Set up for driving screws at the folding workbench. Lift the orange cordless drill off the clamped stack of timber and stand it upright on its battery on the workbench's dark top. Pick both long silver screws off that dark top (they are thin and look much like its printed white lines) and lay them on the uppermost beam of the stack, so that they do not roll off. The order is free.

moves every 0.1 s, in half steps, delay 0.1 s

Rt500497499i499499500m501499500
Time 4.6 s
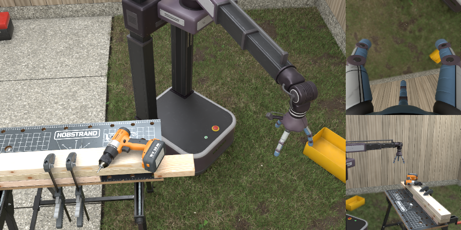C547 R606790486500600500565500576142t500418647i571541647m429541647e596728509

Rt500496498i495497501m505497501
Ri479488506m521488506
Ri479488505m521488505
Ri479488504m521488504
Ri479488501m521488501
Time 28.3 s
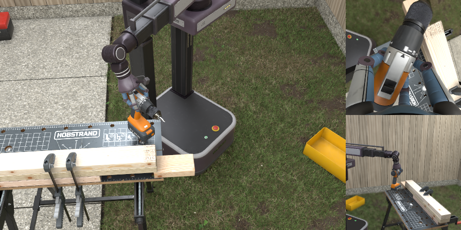C547 R461786528532592477425510434029t500456652i505512648m493509646e455729564

R498498502500500500500
hold
R500504502502500500500e501508496
R500518502e501522496
R500534502e501536494
R500548502502500500500e503546495
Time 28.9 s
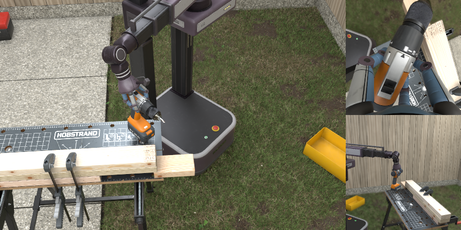C547 R461788528532592478425510434029t500456652i505512648m493509646e455730563

R500550502e501552496
R500542502502500500500e498550500
R500524502502500500500e496534501
Re500516498
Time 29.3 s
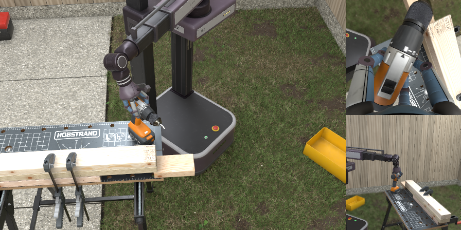C547 R461796528531592478425510434029t500456652i505512648m493509646e455738563

Re502508498
Re504506499
Re504508499
R502500502e497508504
Re502508498
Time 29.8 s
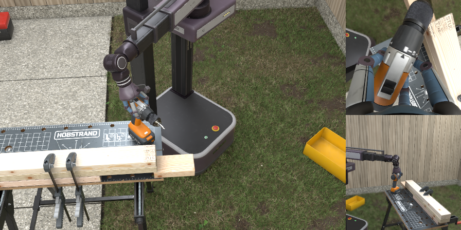C547 R461797528531593478425510434029t500456652i505511648m494509645e455740563

hold
Rt500501499i502497499m497500499
Rt500471496i509505500m492505499
Rt500474497i516509504m487507502
Rt500470494i521511506m480511506
Rt500485497i522510504m479510505
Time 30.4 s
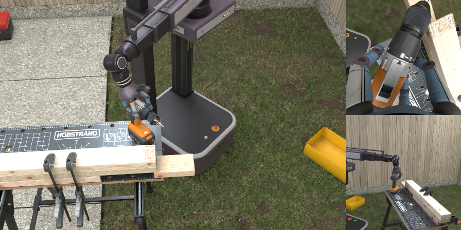C547 R461797528531593479425510434051t500436650i511515649m488513645e455740563

R502506500t500493499i522510502m478509504
R502508498500500502500t500498501i522512500m478509501
R500506498t500496500i522510499m478510500
Rt500494499i523509497m478511498
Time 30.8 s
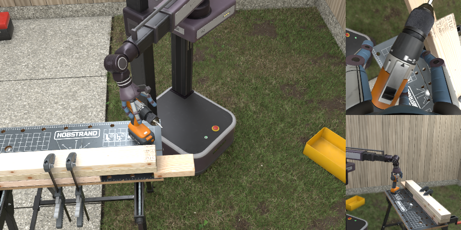C547 R461797528531593479425510434096t500422648i537528654m463524651e455740563

Rt500492498i523508495m480510497
Ri521508494m484508497
Rt500498499m488506497
Rt500502500m491504498
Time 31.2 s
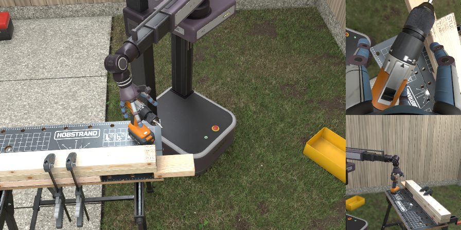C547 R461798528531593479425509434137t500414646i563538650m439536649e455740563

Rt500503501m493504499
Rt500503500
hold
Rt500501500
hold
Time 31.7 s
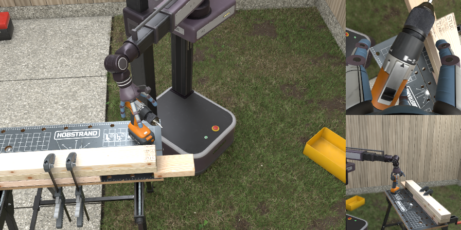C547 R461798528531593479425509434142t500418646i571541647m429541647e455740563

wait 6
R500492500e500494500
R500500500e500500500
hold
hold
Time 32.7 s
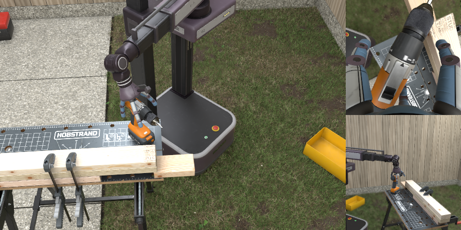C547 R461797528531593479425509434142t500418646i571541647m429541647e455740563

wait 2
R500498500
R500490500e500490500
R500476500e500476500
R500458500e500462502
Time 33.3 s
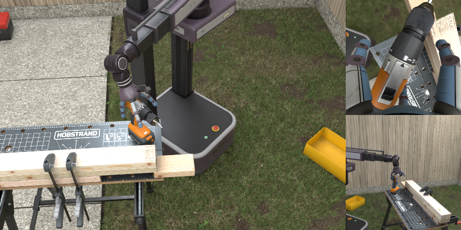C547 R461797528531593479425509434142t500418646i571541647m429541647e455740563

R500442500e497450504
R500432500e495446503
R500434500e495446503
R500436500e498446502
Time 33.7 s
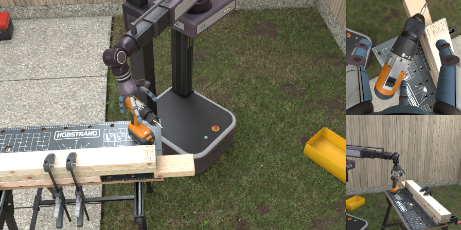C547 R461787528532592478426510434142t500418646i571541647m429541647e455729563

R500436500e500446500
R500436500e500446502
R500438500e500446500
R500446500e505446497
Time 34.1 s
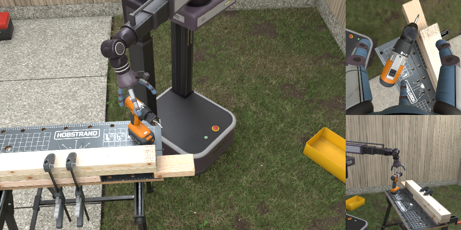C547 R461779528532592478426510434142t500418646i571541647m429541647e455722563

R500462500e505458497
hold
hold
hold
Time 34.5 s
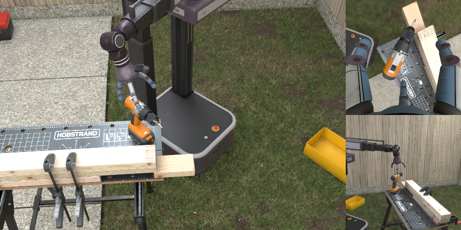C547 R461771528531593479425509434142t500418646i571541647m429541647e455714563

R488502500499504504500t500503500i499498500m502498500
R471504500498510508500t500508500i494496500m507496500
R440506502497518516500t500512500i490494500m510494500
R414508503495526524500t500511500i491495499m509495499
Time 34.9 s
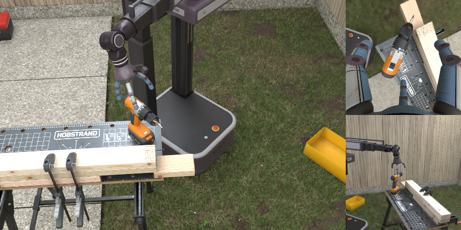C547 R458772528527593477423507437138t500423647i567539647m434538648e455714563

R391506502492534529500t500509500i491495499m508495499
R381500502490538531500t500506500i491495499m508495499
R375494501487538532500t500505500i490494500m510494500
R373488501485538532500t500505500i489494500m510494500
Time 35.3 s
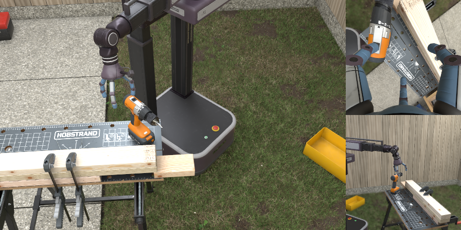C547 R438773528506595469412490454113t500434647i555532646m444532647e450714567

R375482501481538531500t500506500i489493500m511494500
R377478501479538530500t500507500i489494500m510494500
R385472503480536529500t500508500i489494498m510494499
R393470503481532525500t500508500i489494494m510494495
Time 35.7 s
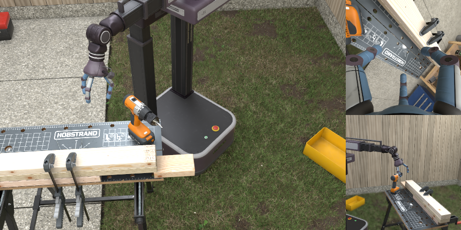C547 R415769528480590460408469478089t500442647i543525646m456525647e443714572

R418474502484524519500t500509500i490494491m510494492
R445482501487516514500t500509500i489493488m511494488
R473490501t500510498i490494491m511494490
R490496500t500512493i491494495m510494494
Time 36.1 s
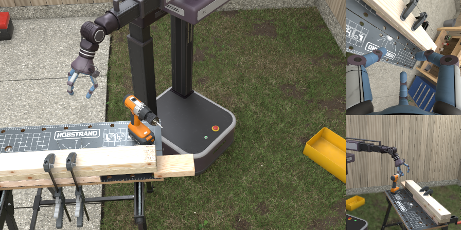C547 R400765528465583456409458494061t500452647i529517636m470517637e438714574

R498498500t500512489i491495499m509495498
Rt500512488i495497500m505497499
Rt500511492i495497500m505497500
Rt500508496i496498500m505497500
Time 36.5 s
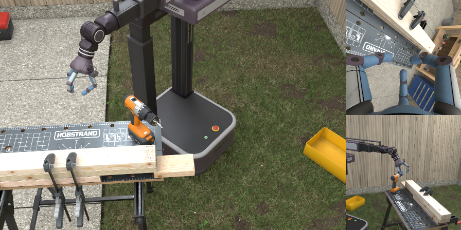C547 R400765528464582456410457495037t500468635i520511633m479512633e438714575

R500504500t500506499m504498500
R500512500t500505499e500512498
R500524500t500505500e500524498
R500536500t500502499i499499499m501499499e502536498
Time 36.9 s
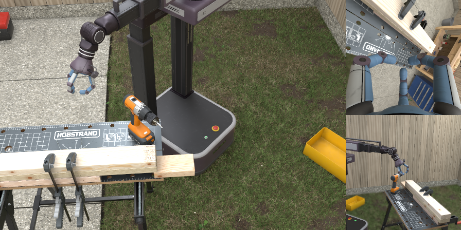C547 R400766528464582456410457495026t500476633i517510633m483510633e438715575

R500546500t500505498i494496496m506496496e500546498
R502556500t500502500i500500499m500500499e499550496
R502564500t500503499i497498498m503498498e497554493
R500568500t500501501i503502502m497502502e495554493
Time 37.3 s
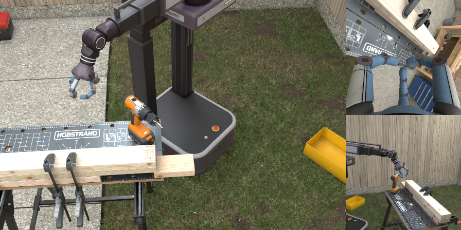C547 R400774528464582456410458495019t500480632i514508631m486508631e438723575

R500566500e495554493
R500562500e498554498
R500560500e500554498
R500562500e498554498
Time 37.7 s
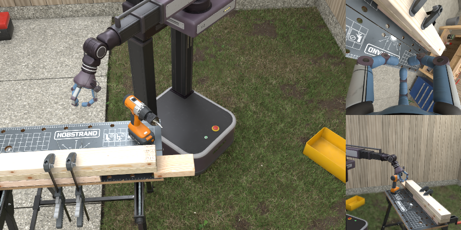C547 R400785528465583457409458494022t500481632i516509633m484509632e437733574

R500564498e498554498
R500564500e498554498
R500562500e500554498
R500562500e500554500
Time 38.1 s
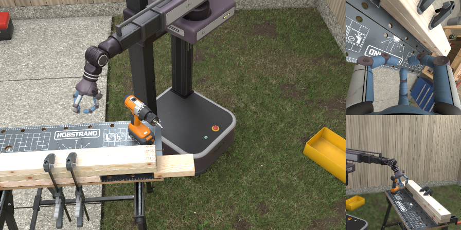C547 R400795528465583457409459494022t500481632i517509633m483510633e437743574

R500560500e500554498
R500564500e500554498
R500562500e500554498
R500562500e500554498
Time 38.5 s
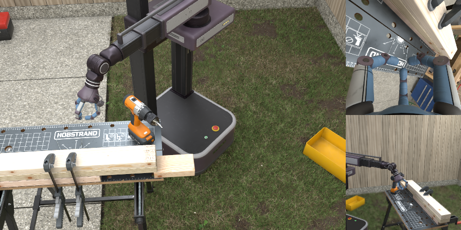C547 R400805528465583457409459494022t500481632i517509633m483510633e437753574

R500562500e500554498
R500560500e500554500
R500562500e500554498
R500562500e500554498
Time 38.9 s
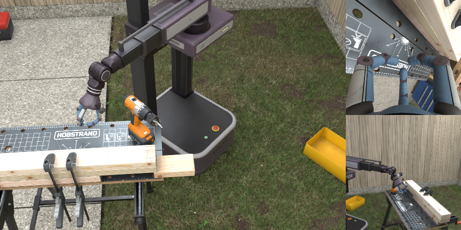C547 R400815528465583457409458494022t500481632i517509633m483510633e437763574

R500560500e500554498
R500554500e504554503
R500546500e505550505
R500534500e504536503
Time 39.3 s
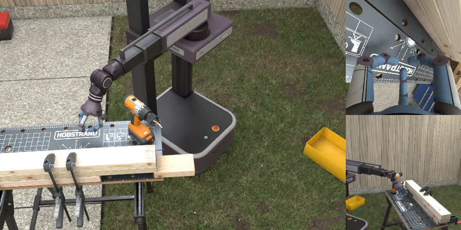C547 R400825528464583456409458494022t500481632i517509633m483510633e438773574

R500518500e502520500
hold
hold
hold
R500504500503500496500
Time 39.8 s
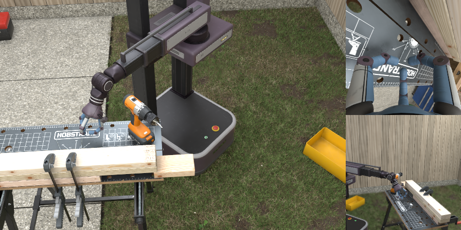C547 R400828528464582456410457495022t500481632i517509633m483510633e438777574

R496510497507500493500
R493520494515502489500
R488528489520502484500
R486532487525502479500
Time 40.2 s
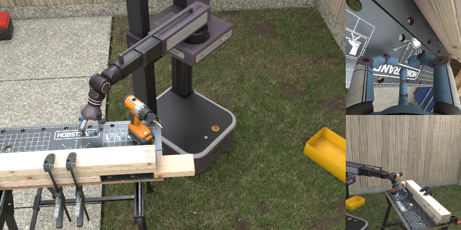C547 R399830528467586461408462493022t500481632i517509633m483510633e436777572

R482532486528502475500
R482528486530502475500
R482524486530504475500
R484518489530504475500
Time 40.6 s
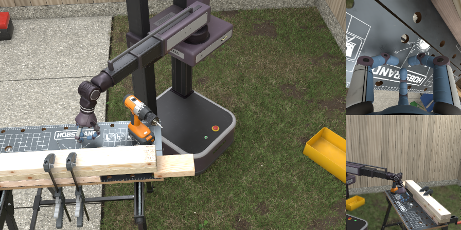C547 R396836526480595476403477489022t500481632i517509633m483510633e426778561

R484514489528504475500
R484510489527502477500
R486506489522502480500
R489504492517502485500
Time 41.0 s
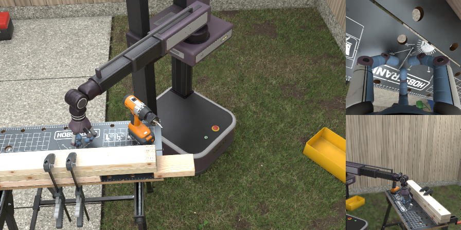C547 R394839524494600493401493488022t500481632i517509633m483510633e415777549

R493502494512502490500
R496500497507500495500
hold
hold
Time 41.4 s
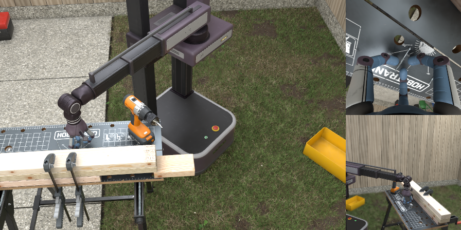C547 R393839523500600500401500489022t500481632i517509633m483510633e409777542

hold
R500500500
R500502500
R500504500
R500506500
R500508500
R500508500
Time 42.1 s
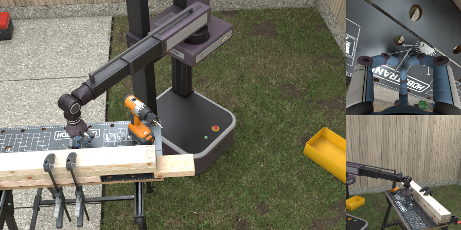C547 R393840523500600500401500489022t500481632i517509633m483510633e409778542

R500510500
R500510500
R500512500
R500498500t500500501e500498500
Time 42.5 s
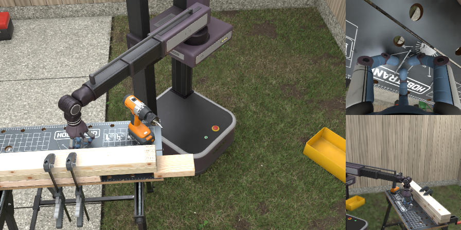C547 R393841523500600500401500489022t500481632i517509632m483510632e409780542

hold
hold
Rt500500502
Ri500500501
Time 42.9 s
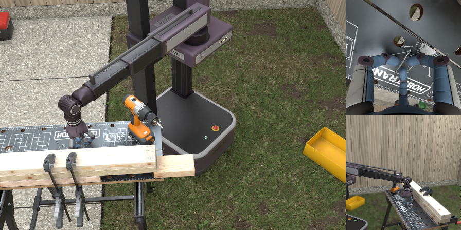C547 R393841523500600500401500489022t500481632i516509632m483510632e409779542

Rt500504500i496498500m504498500
Rt500505500
Ri495497500m504497500
Rt500504500i496497500m504497500
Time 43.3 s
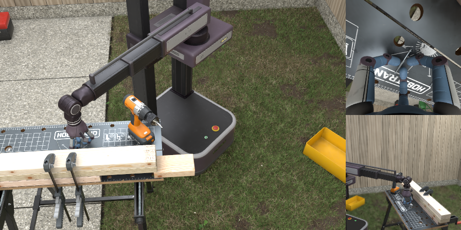C547 R393841523500600500401500489016t500485633i514508633m486508633e409779542

Rt500504500i496497500m504497500
Rt500504500i496497500m505498500
Rt500504500i496498500m505498500
Rt500499500i495498500m505498500
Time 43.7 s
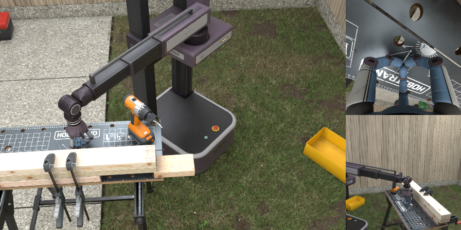C547 R393841523500600500401500489006t500489633i510505633m490506633e409779542

Ri495497500m504497500
Rm504497500
Rt500503499i498499498m502498498
Rt500506497i496498496m504497496
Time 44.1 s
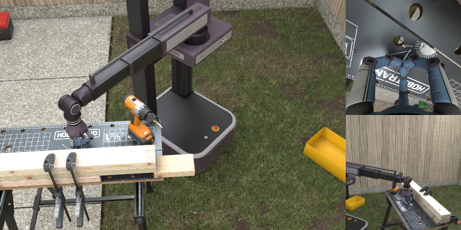C547 R393841523500600500401500489003t500487633i507504633m493504633e409779542

hold
hold
hold
R500498500t500504498
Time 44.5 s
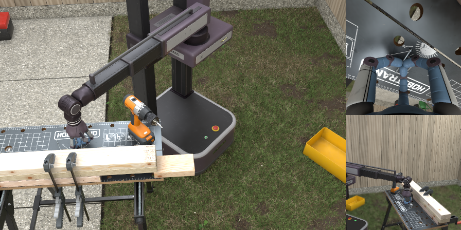C547 R393841523500600500401500489002t500489632i507504632m493504632e409779542

R500490500e500490500
R500474500e500474500
R500456500e500460500
R500440500e500448500
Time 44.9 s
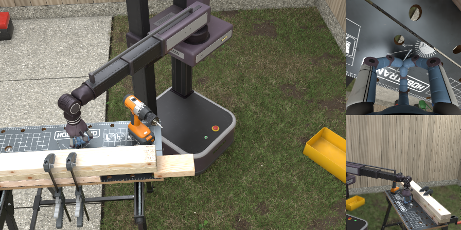C547 R393838523500600500401500489002t500490632i507504632m493505633e409778542

R500430500e500446500
R500430500e500446500
R500434500e500446500
R500434500e500446500
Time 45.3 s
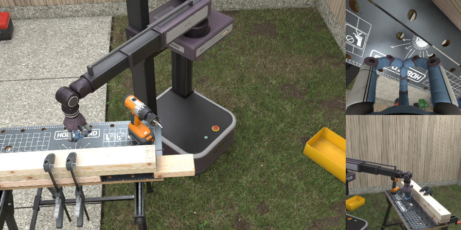C547 R393828523500600500401500489002t500490632i507504632m493505633e409768542

R500432500e500446500
R500434500e500446500
R500434500e500446500
R500438500e500446500
